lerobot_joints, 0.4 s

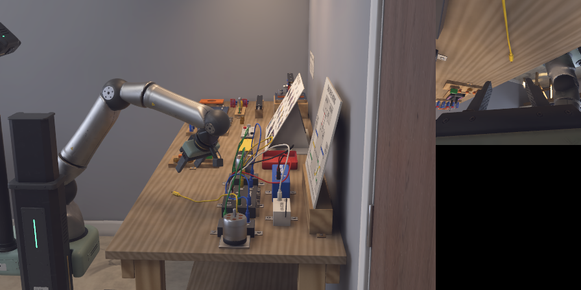R joints 84 29 -31 80 31 115 21, 6 -438 114, 50 46 -73, -70 72 -2, 60. Torso joints 329. Base. Camera -1801 -705 670, 96 9 -26, 9 -100 -2
{"j1.pos": 84.0, "j2.pos": 29.3, "j3.pos": -31.3, "j4.pos": 79.7, "j5.pos": 31.0, "j6.pos": 115.1, "j7.pos": 21.1, "grip.pos": 55, "t1.pos": 329.1, "forward.pos": 0.0, "left.pos": 0.0, "turn_left.pos": 0.0}

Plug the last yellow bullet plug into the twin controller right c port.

{"j1.pos": 84.5, "j2.pos": 30.1, "j3.pos": -30.6, "j4.pos": 80.6, "j5.pos": 31.7, "j6.pos": 115.1, "j7.pos": 22.1, "grip.pos": 55, "t1.pos": 329.0, "forward.pos": -0.2, "left.pos": 0.1, "turn_left.pos": 0.0}
